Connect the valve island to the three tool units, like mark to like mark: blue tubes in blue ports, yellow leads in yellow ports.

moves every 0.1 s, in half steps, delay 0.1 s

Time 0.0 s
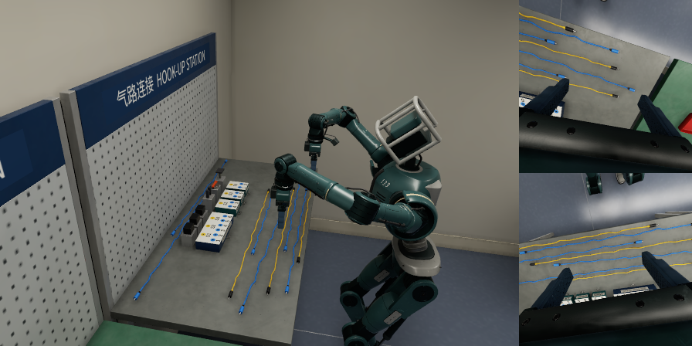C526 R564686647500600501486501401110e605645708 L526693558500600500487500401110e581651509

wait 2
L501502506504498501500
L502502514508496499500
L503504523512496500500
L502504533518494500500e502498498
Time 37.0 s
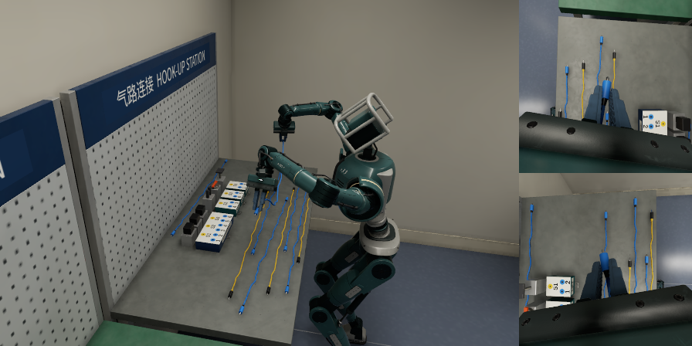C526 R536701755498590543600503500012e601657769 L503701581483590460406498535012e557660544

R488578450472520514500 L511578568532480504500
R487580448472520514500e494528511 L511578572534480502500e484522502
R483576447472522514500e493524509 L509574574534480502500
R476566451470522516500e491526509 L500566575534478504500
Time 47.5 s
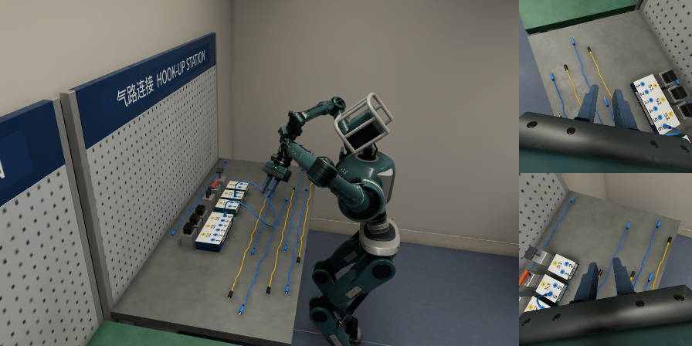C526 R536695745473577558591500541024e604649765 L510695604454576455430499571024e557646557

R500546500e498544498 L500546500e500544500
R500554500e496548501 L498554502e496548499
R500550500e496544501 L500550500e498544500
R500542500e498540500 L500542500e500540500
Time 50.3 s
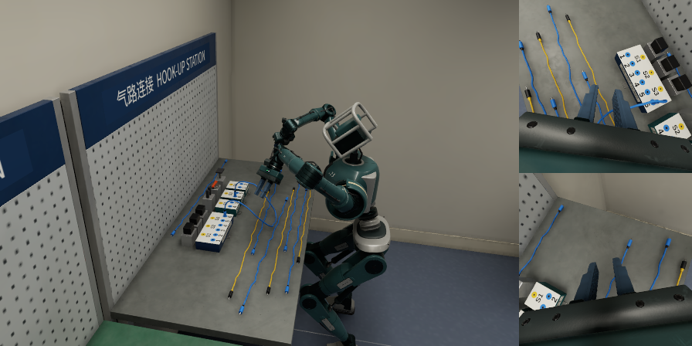C526 R530714781473577558591500541024e599669802 L504715641454576455430499571024e550666594

B515461499
B515461499
B515461500
B514461500
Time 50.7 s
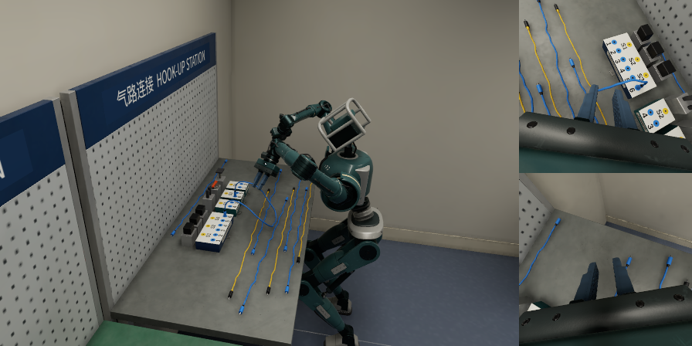C526 R528714797474577558591500541024e596669815 L501715657454576455430500572024e548666608

B514462500
B514464499
B513465500
B512467500
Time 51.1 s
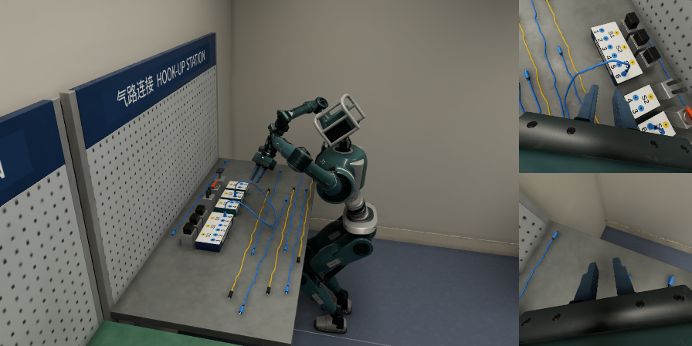C526 R524714816474577558591500541024e593669836 L497715676454577455430500572024e544666629

B511469500
B511472499
B510475499
B509477500
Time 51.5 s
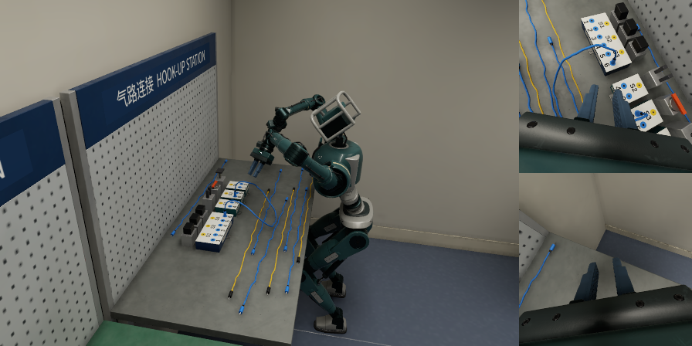C526 R523714828474577558591500541024e591669847 L495715688453576455430500572024e542666639

B507480500
B506484500
B505487500
B503491500
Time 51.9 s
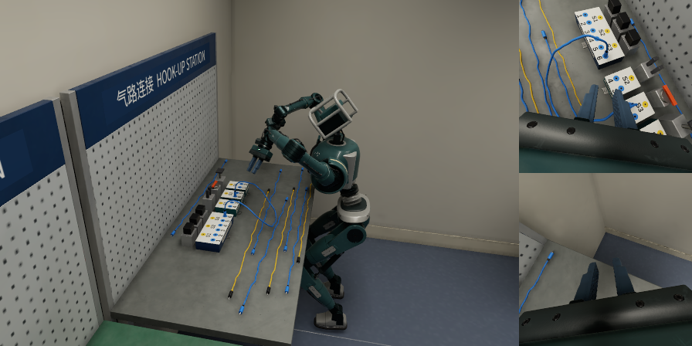C526 R521714837474577558591500541024e590669857 L494715697453576455430500572024e540666650

B502494500
hold
hold
hold
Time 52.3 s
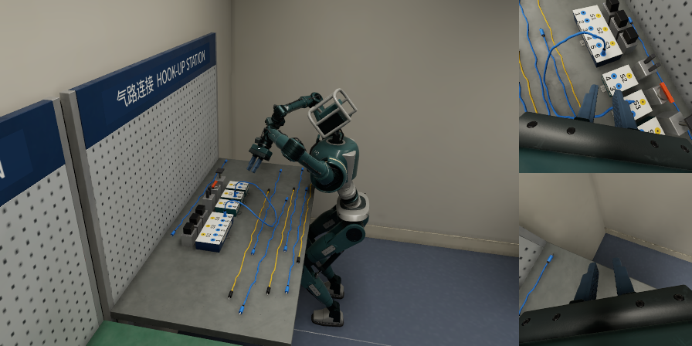C526 R521714839474577558591500541024e589669859 L494715699454576455430500572024e540666652

hold
hold
R468510496502500500511
R435518491
R409526490502500500500
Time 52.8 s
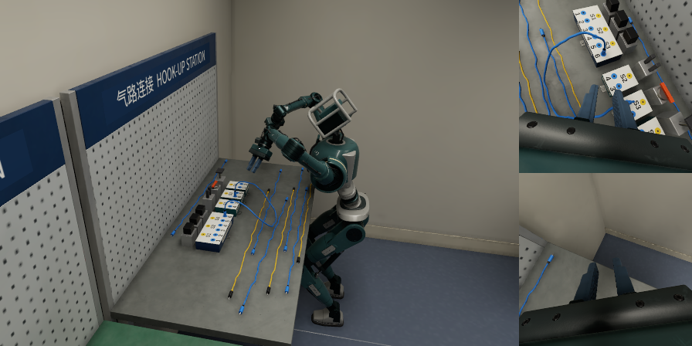C526 R519715839473576559591500541029e587669858 L494715699453576455430499572024e540666651

R397530489504500503500e421500453
R393530486504502503500e418504445
R393530486504500503500e419514443
R391530488504500503500e421524443
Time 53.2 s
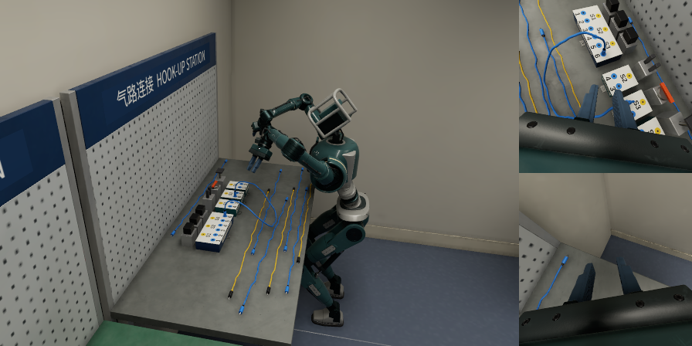C526 R495722835474575561592500539035e566670845 L494715699453576455430499572024e540666652

R393532488504500503500e423532442
R395538486504500503500e425540438
R399546489503500504500e430548436
R410560492503500504500e436566447
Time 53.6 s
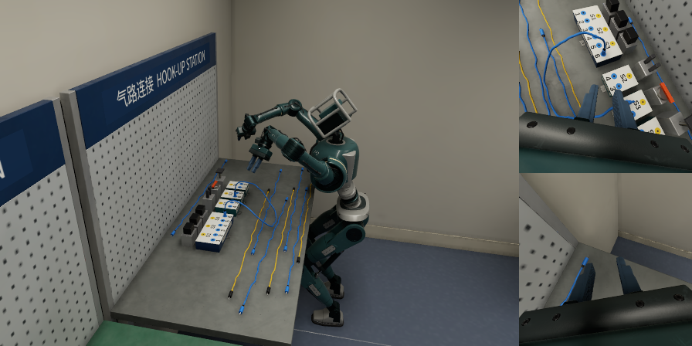C526 R472730833474574562592499539035e550678832 L494715699453576455430499572024e540666652

R422576494504500503500e441582456
R440592498504498503500
R453598502504498503500
R469588506504500503500
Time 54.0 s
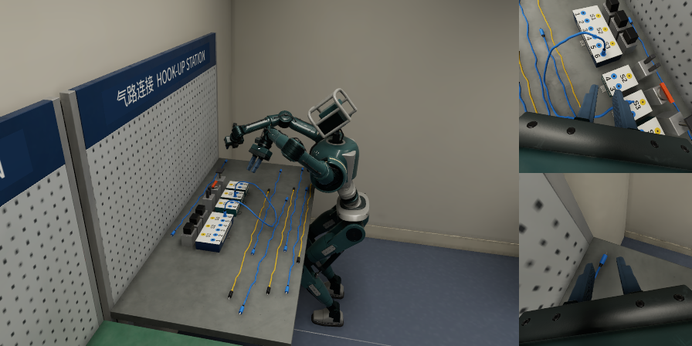C526 R458745832473572564592500539035e541691825 L494715699453576455430499572024e540666652

R481568504504500503500
R492538503
hold
hold
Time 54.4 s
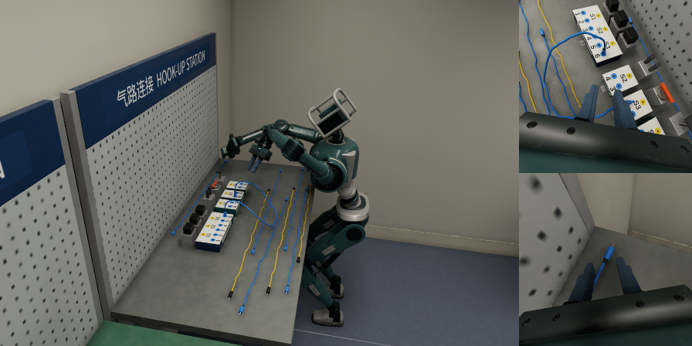C526 R454759832473570565592500538035e537702821 L494715699453576455430500572024e540666652

hold
R496514518
R491530537
R492540545
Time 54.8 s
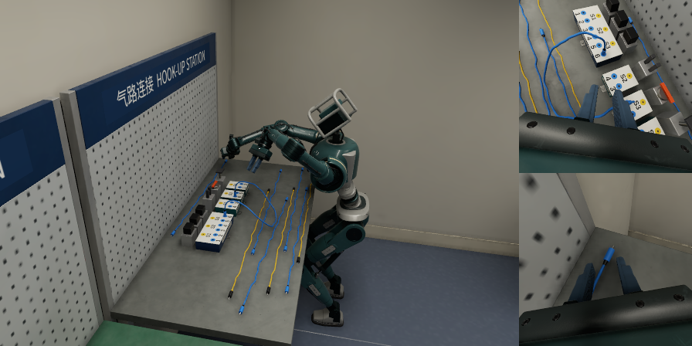C526 R453761835473571565592500539035e537703821 L494715699453577455430499572024e540666651

R491540539
R493536525
R496532512
R497518504
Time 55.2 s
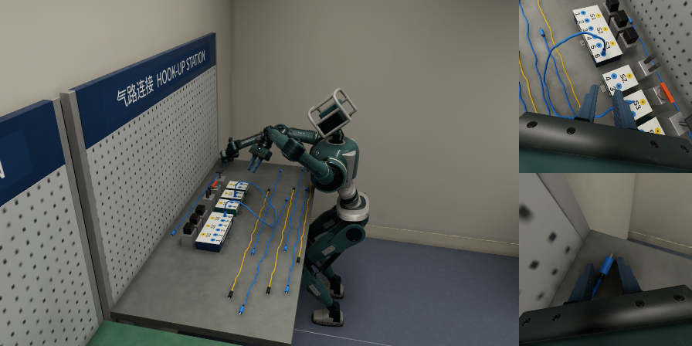C526 R451770842473571565592500538035e537709822 L494715699453577455430499572024e540666651

hold
R500498500
hold
hold
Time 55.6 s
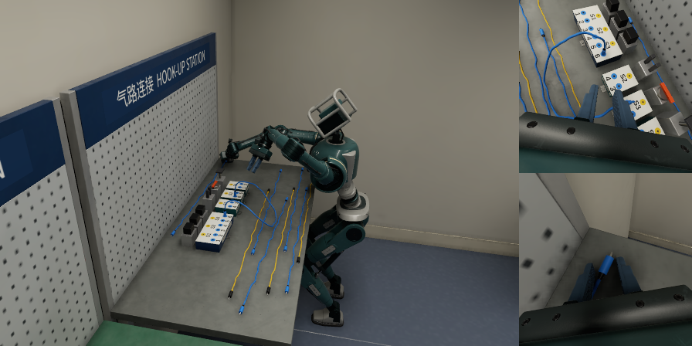C526 R451771842473571565592500539035e537711822 L494715699453576455430499572024e540666651

R500502500
R500506500
hold
hold
hold
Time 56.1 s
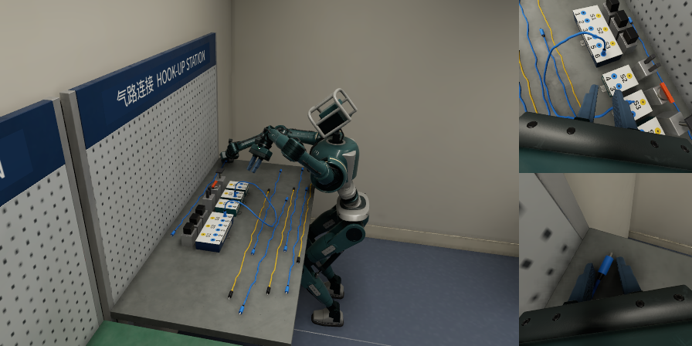C526 R451771842472570566592500538035e537711822 L494715699453576455430499572024e540666652

R500504500500500498465
hold
hold
hold
hold
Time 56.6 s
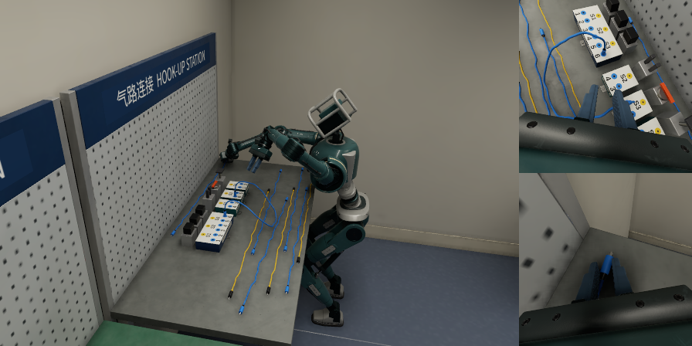C526 R451771842473570566592500539013e536711821 L494715699453576455430499572024e540666652

hold
hold
hold
R516480520
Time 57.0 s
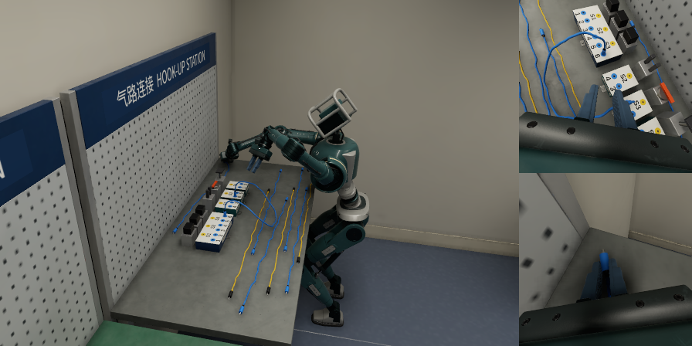C526 R451771842473570566592500539012e537711821 L494715699453576455430499572024e540666652

R531456538
R544432552
R553428557
R562432563500502500500
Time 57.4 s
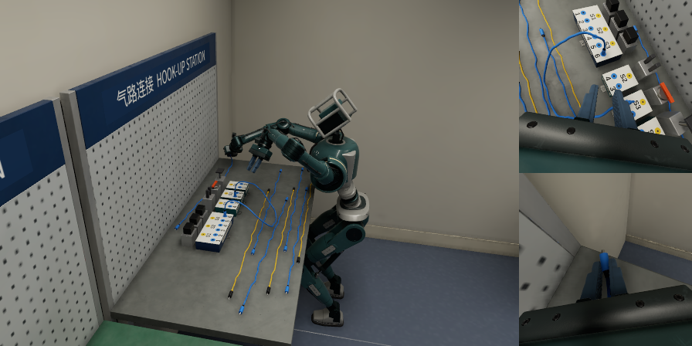C526 R458761850472570566592500539012e541703832 L494715699453577455430499572024e540666652

R570440564502504500500
R574448564502504500500e569470576
R576450564504504501500e571482572
R576448566506506501500
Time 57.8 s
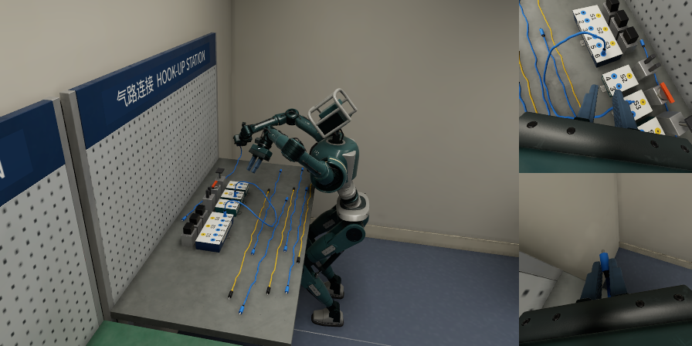C526 R475747866473569567593500537012e559692853 L494715699454577455430500572024e540666651

R574442566508508501500
R572442566510510501500
R570438566512510502500
R568436567512512502500
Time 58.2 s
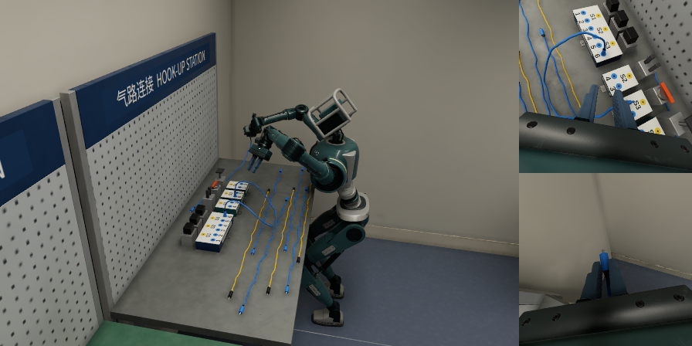C526 R489735878475564573595500532012e571689861 L494715699454577455430499572024e540666651

R566434565514514502500e560506532
R566430563516514502500e555508527
R565426561516514504500e554500521
R562420552518512504500e551492515
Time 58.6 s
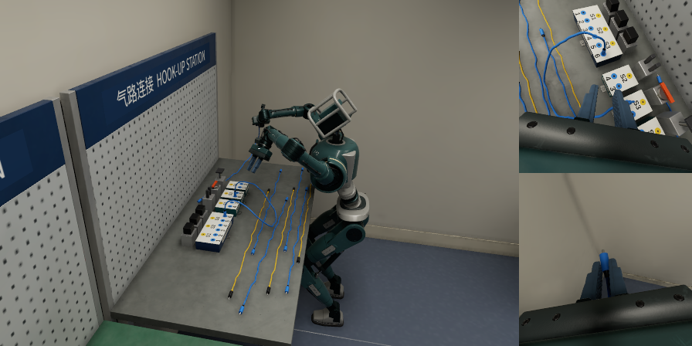C526 R505718894482554582598499522012e587689869 L494715699454577455430500572024e540666652

R561414546518512502500
R561408540518512502500
R560406536518512502500
R557404530518512502500
